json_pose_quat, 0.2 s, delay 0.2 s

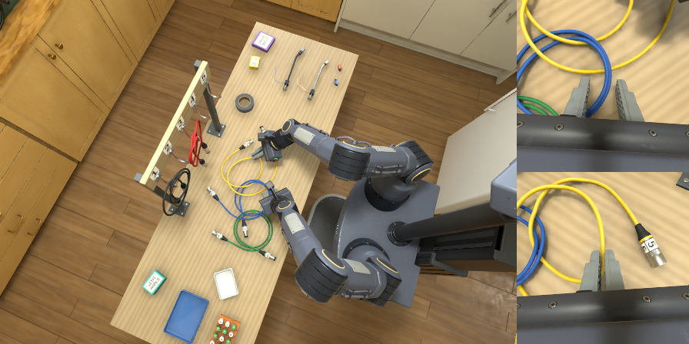R 572 -92 37, 53 37 -77, 57 -82 0, 5. L 466 30 47, 42 -37 -83, -66 -75 0, 32. Base. Camera 403 282 1222, 11 -26 -96, -93 -37 -1
{"right": {"position": [0.572, -0.092, 0.037], "rotation": [0.103, -0.898, -0.278, -0.325], "gripper": 0.005}, "left": {"position": [0.466, 0.030, 0.047], "rotation": [0.103, 0.894, -0.340, 0.272], "gripper": 0.032}, "base": [0.000, 0.000, 0.000]}

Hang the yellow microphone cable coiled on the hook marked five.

{"right": {"gripper": 0.000}, "left": {"position": [0.468, 0.022, 0.017], "rotation": [0.104, 0.899, -0.324, 0.276]}}
